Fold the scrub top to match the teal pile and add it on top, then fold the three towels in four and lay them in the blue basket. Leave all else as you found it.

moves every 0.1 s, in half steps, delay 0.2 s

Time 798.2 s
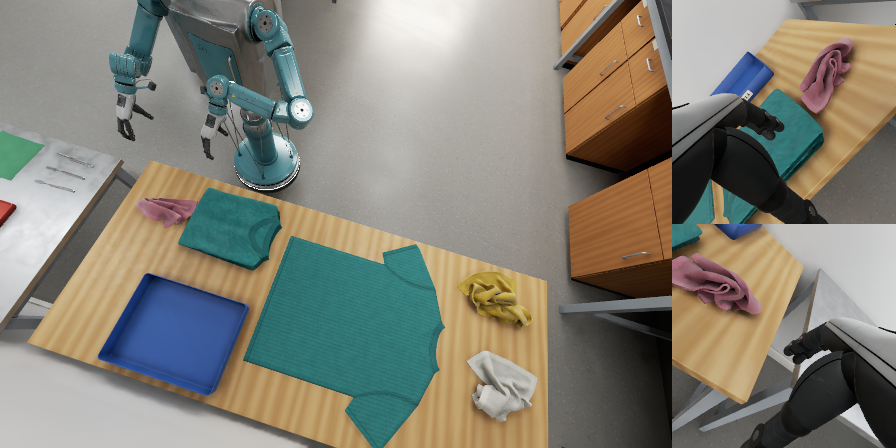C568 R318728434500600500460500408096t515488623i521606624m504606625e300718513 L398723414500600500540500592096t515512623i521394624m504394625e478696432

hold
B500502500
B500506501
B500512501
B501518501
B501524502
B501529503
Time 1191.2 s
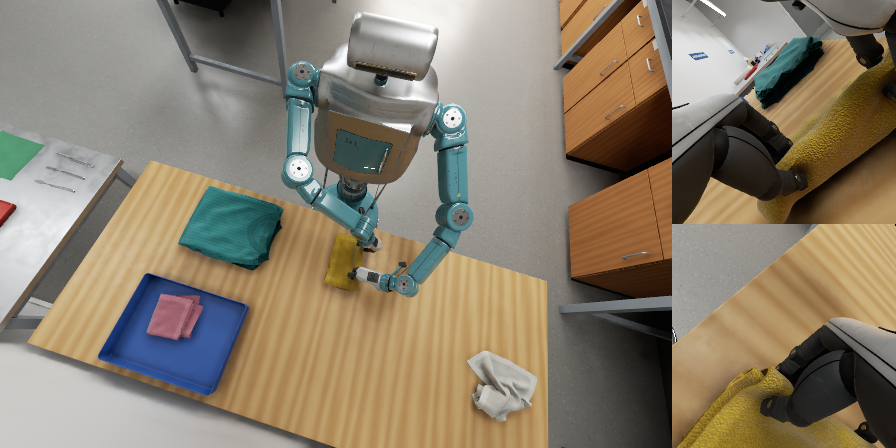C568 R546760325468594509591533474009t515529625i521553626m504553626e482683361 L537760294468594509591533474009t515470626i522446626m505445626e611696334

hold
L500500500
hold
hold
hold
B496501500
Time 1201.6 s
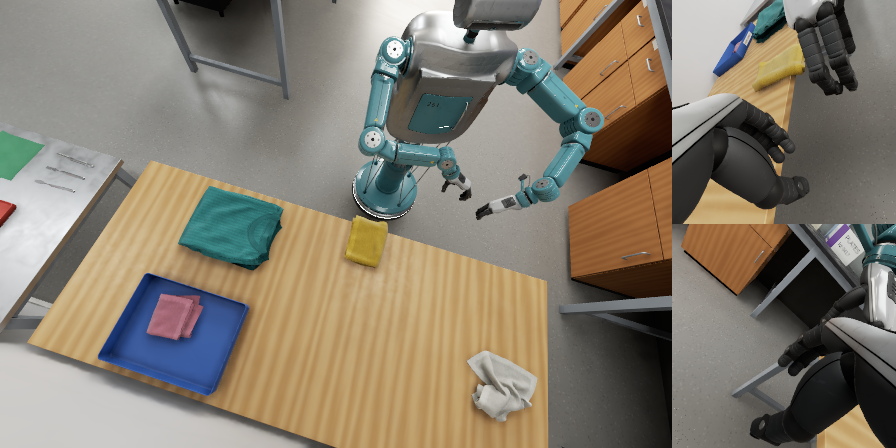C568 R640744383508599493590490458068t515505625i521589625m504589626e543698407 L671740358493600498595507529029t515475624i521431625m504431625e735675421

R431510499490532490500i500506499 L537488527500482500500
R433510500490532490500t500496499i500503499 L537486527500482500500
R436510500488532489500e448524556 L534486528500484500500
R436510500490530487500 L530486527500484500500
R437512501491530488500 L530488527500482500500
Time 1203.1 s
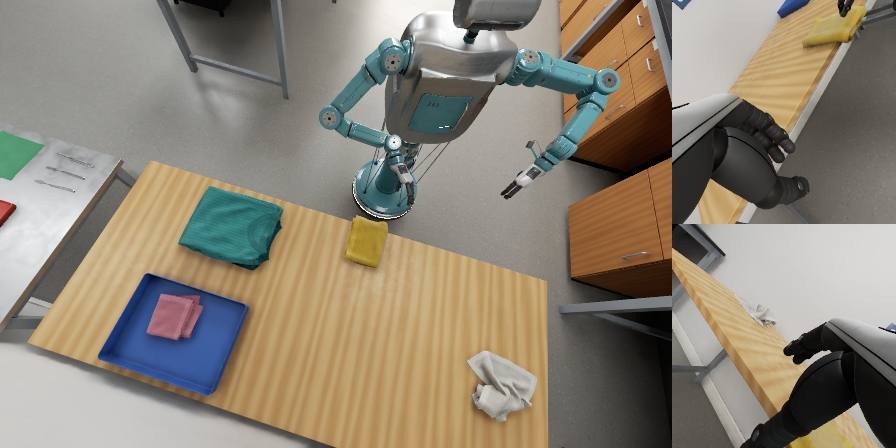C568 R590753381512583445524444421096t515488623i521605624m504607626e510717454 L694730381493599492567511573029t515475624i521431625m504431625e754665458

R453524503473526500500e513518532 L514492525497480500500
R454526501474526498500 L511490526497478500500
R454526501474524498500 L511490526499478502500
R457528501473524500500 L511492526498478503500
R460528500473524500500 L511494523498478503500
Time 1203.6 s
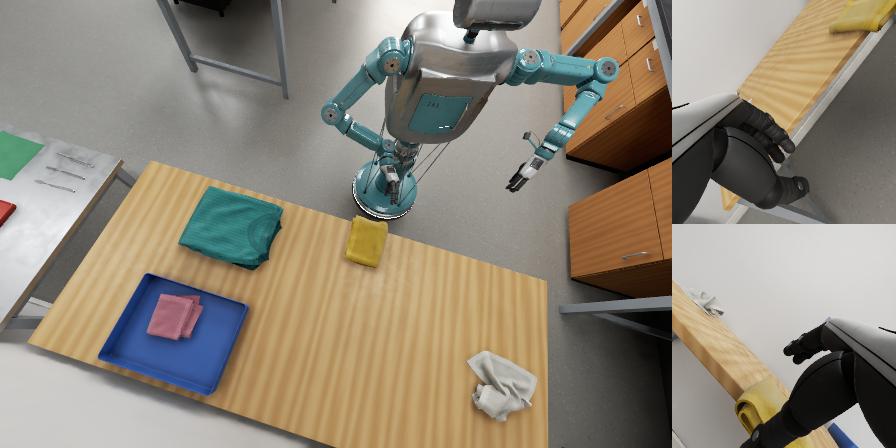C568 R576758381498567425506426433096t515488623i521605624m504607626e512722464 L698727388494599488551514585029t515475624i521431625m504431625e755663470

R460530500474524498500 L511492523499478502500e498504536
R460528500475524497500 L509492522497480500500
R469524502481520498500 L505494516497484500500
R479518502486514499500 L506498512499488502500
R490510500493508500500
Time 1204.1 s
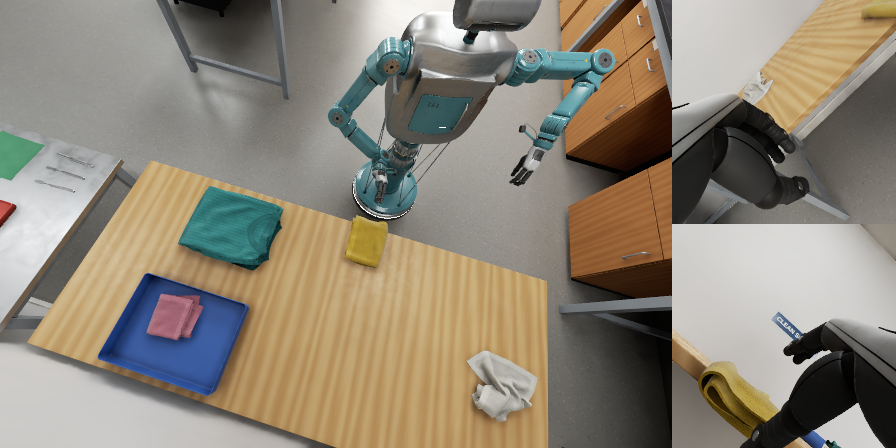C568 R564765381481546413492411454096t515488623i521605624m504607626e521728467 L700725394495599484532517593029t515475624i521431625m504431625e754663480

L502500501500498500500
hold
hold
hold
hold
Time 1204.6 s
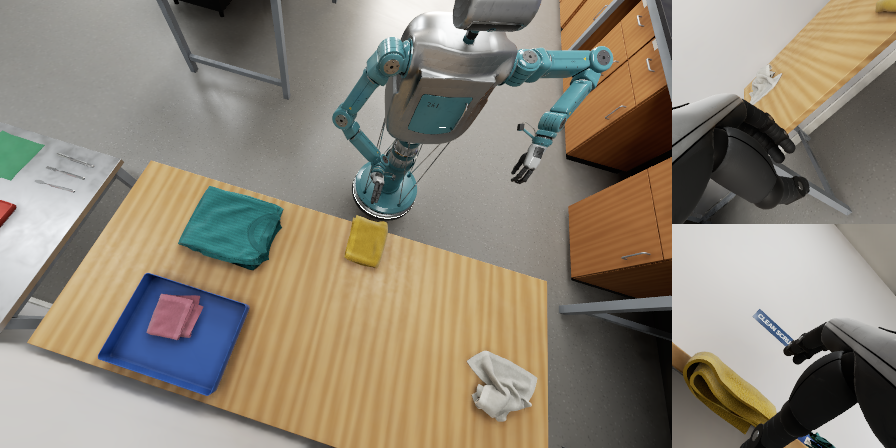C568 R561767381475541412489409461096t515488623i521605624m504607626e525730467 L701725396495598483527517595029t515475624i521431625m504431625e754663482

R499504494497500500500
R498508486493500502500
R497512478490500503500
R496516472490500503500
R495516469488500503500
R494514468488500503500
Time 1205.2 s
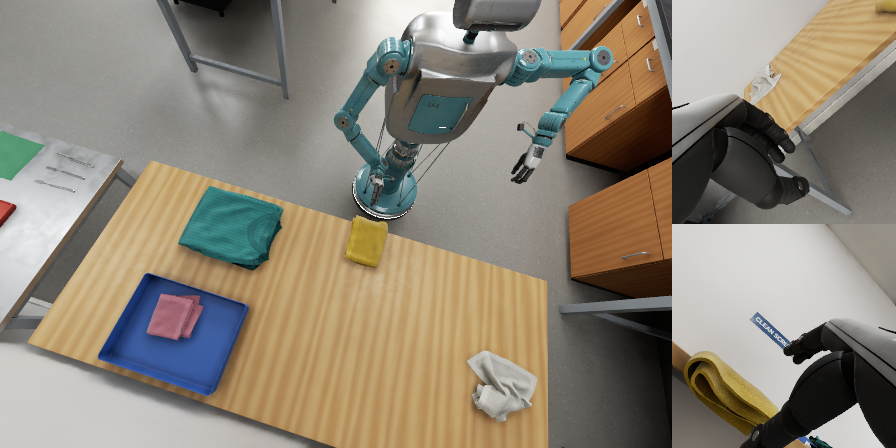C568 R560768378475537410490407465096t515488623i521605624m504607626e527731464 L701725396495598483527517595029t515475624i521431625m504431625e754663482

R494512468488500503500
R492510467488500503500
R492508467490500503500
R491506466
R491504466497500500500e524494471
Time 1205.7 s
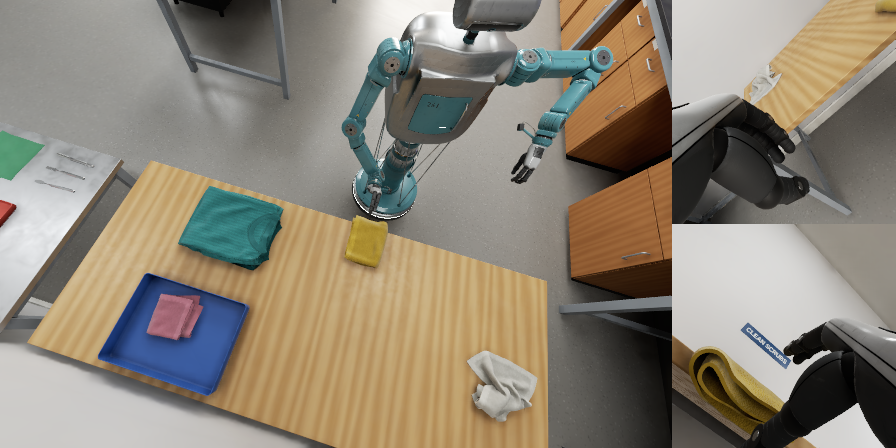C568 R559772370474525407493403476096t515488623i521605624m504607626e536733456 L701725396495598483527517595029t515475624i521431625m504431625e754663482

R489504467497500500500e528492469
R491502468497500500500e530494470
R492502467497500500500e529496471
R493502472
R494502481499502502500
